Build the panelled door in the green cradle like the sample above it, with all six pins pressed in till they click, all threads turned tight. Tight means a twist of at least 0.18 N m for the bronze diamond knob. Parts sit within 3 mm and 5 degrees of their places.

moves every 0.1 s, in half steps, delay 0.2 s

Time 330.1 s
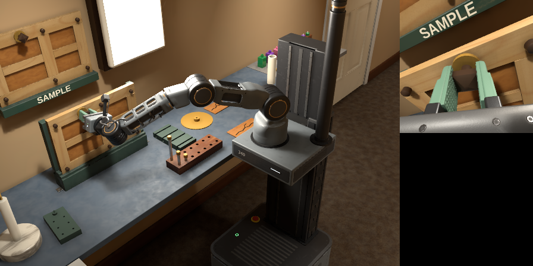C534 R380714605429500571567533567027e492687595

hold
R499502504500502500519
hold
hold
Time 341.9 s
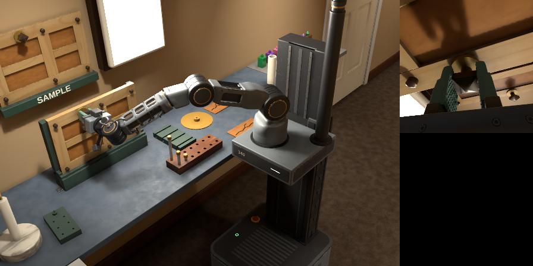C534 R380714605429500570434465433027e492687595

R500498500417500581500
R500498500419500581500
R502498500419500579500
R502500502419500579500
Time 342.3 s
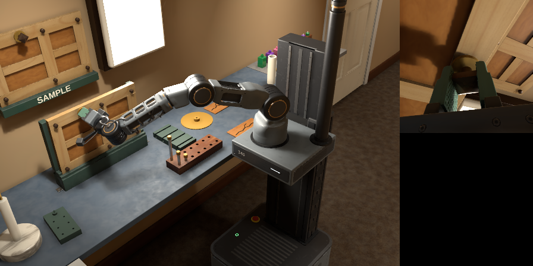C534 R380714605429499570475407474027e492687595

R500500502419500579500
R500500502419500579500
R500502502417500580500
R500502500417500580500
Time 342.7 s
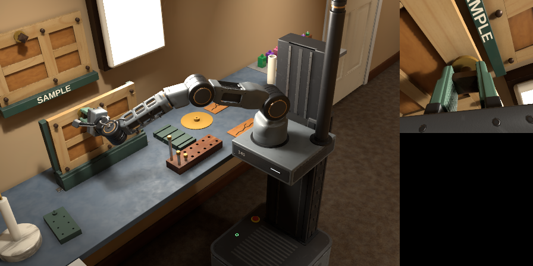C534 R380714606429499570525406525027e492687595

R500502500417500580500
R500502502419500579500
R500502502419500579500
R500504502417500580500
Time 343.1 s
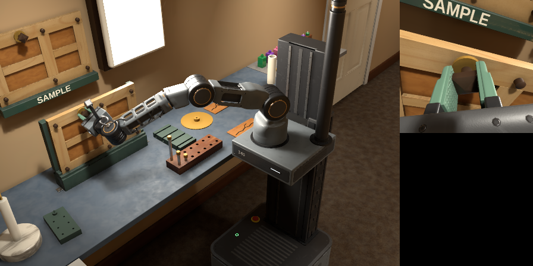C534 R380713606429499571568473568027e492687595

R500504502438500561500
R500502500468500530500
hold
hold
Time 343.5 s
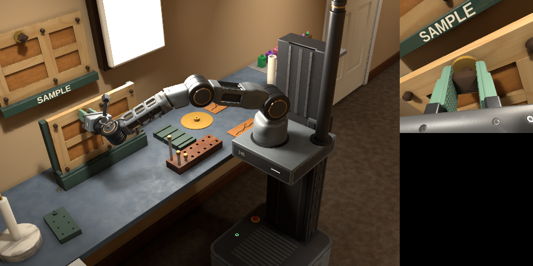C534 R380713606429499571566534567027e491687595

R500502500500500500519
hold
hold
hold
